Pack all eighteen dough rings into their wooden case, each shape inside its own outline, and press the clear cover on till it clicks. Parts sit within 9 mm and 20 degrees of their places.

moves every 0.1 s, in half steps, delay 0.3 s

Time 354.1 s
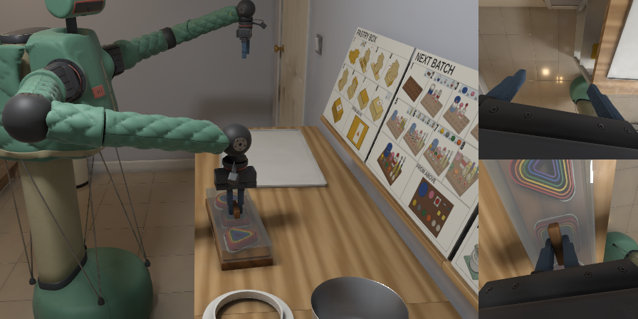C523 R494664542500600500401500483016e373583511 L507604830500600500485500401110e402590888

hold
hold
hold
R498492500
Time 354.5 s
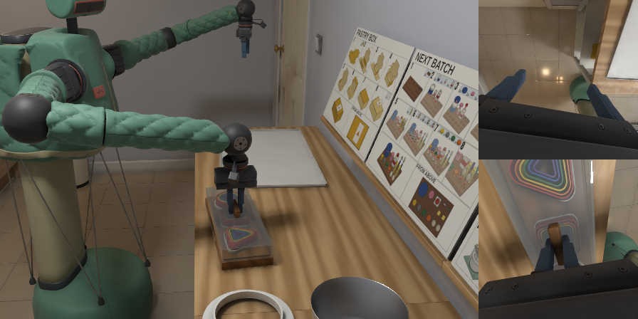C523 R494663542500600500402500483016e373583511 L507603830500600500485500401110e401590888

R498498502
R498500502
R498500502500500500520
hold
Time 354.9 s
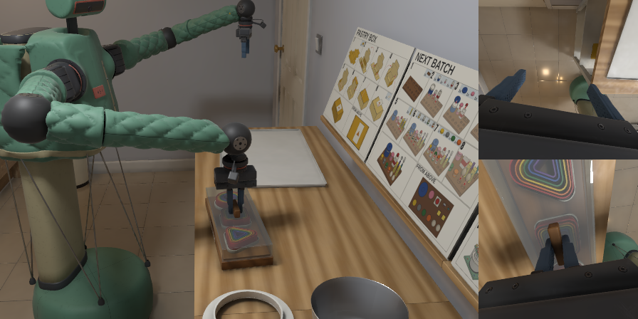C523 R494664542500600500401500483016e373583511 L507603830500600500485500401110e401590888

hold
hold
R498498498
R498482498
